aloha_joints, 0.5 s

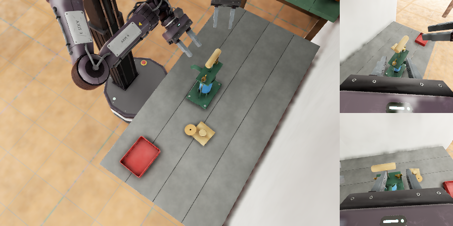R joints 63 39 -101 130 0 -93 100, 450 -46 1158, 83 -5 -56, -6 -100 0, 48. L joints 30 66 -46 118 -37 1 59, 487 113 1156, 39 -73 -56, -88 -47 0, 48. Torso joints 945. Base. Camera 696 -559 1974, -20 28 -94, 83 56 -1
[0.518, 1.158, -0.795, 2.058, -0.638, 0.025, 1.028, 0.44, 1.097, 0.676, -1.763, 2.264, 0.008, -1.630, 1.753, 0.43, 0.945, 0.000, 0.000, 0.000]

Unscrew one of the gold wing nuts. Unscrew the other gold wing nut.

[0.517, 1.160, -0.794, 2.049, -0.637, 0.034, 1.025, 0.44, 1.090, 0.667, -1.756, 2.255, 0.010, -1.631, 1.745, 0.43, 0.945, -0.001, -0.001, -0.001]
